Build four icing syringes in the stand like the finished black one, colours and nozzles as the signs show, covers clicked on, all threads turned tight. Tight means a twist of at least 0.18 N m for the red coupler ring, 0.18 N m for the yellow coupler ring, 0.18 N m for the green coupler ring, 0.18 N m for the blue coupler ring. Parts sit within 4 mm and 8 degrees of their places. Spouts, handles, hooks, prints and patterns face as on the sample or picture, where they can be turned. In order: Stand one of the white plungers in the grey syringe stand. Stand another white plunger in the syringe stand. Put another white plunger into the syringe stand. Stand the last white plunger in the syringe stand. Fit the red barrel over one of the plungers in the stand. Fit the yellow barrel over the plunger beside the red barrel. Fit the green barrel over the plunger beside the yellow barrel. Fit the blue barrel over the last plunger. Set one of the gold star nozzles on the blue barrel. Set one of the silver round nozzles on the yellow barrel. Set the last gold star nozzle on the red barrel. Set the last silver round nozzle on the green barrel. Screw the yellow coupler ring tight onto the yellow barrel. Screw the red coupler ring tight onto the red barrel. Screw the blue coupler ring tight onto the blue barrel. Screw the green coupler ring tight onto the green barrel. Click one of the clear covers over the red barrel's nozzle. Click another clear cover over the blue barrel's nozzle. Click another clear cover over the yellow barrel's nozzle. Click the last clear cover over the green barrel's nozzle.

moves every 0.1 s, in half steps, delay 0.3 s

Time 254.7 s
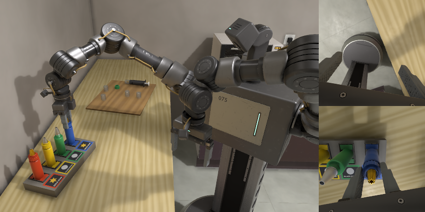C530 R404652477500600499516501599032e451567516 L527634407500600500421500562110e583545380

R500500500501612498500e500498496
R500500500500612500500
R500500500500612500500e501498498
R500500500500612500500
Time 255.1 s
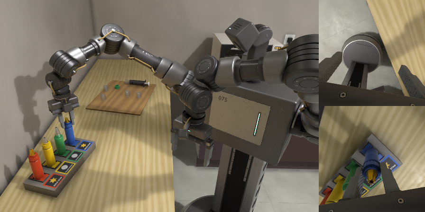C530 R404652477500600499582500557032e450568517 L527634407500600500421500562110e583545380

R500500500500610500500e501496498
R500500500500596500500
R500500500500576500500e501498498
R500500500500558500500
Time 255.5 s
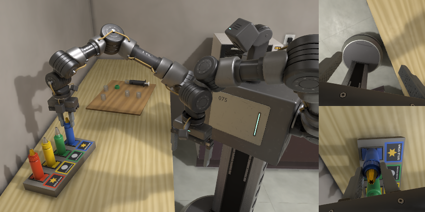C530 R404652477500600499598500480032e451569517 L527634407500600500421500562110e583545381

R500500500500544500500e502494496
R500500500500532500500
R500500500500526500500
R500500500500520500500
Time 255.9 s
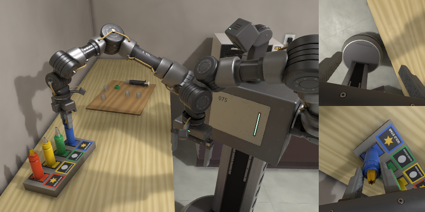C530 R404652477500600499572500430032e451568517 L527634407500600500421500562110e583545381

R500500500500514500500
R500500500500510500500
hold
hold
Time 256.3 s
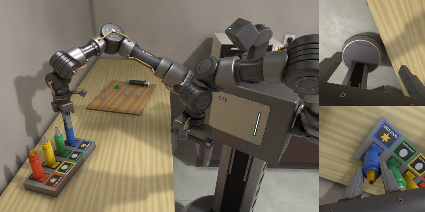C530 R404652477500600500558500418032e451568516 L527634407500600500421500562110e583545380

R500500500500504500513
hold
hold
hold
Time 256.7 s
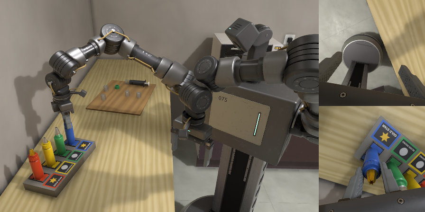C530 R404652477500600500555500417032e451568516 L527634407500600500421500562110e583545380

hold
hold
R501476498
R502450501
R504424509500498500500e530448490
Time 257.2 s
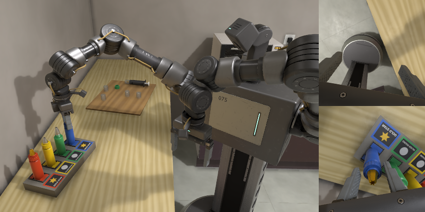C530 R404652477500600500554500416045e451568516 L527634407500600500421500562110e583545380

R507412526500496500500e538440497
R513424558500490500500e544446525
R517456590500486500500e540466559
R518490608500484500500e534486578
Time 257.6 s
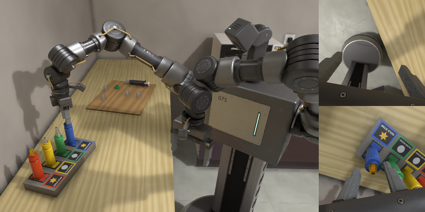C530 R404644477500600499554499416045e454563515 L527634407500600500421500562110e583545380

R520510614500482500500e533492580
R520522614502482501500e533500580
R522524610502484501500e530508576
R522526610503484499500
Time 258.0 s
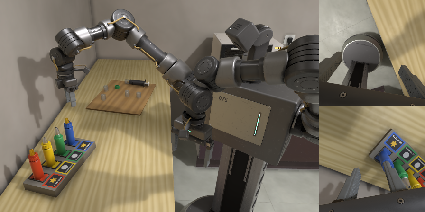C530 R407633494500600499562499421045e462555526 L527634407500600500421500562110e583545380

R521526612503482499500
R521526612502482501500
R521526612500484500500
R522524610500484500500
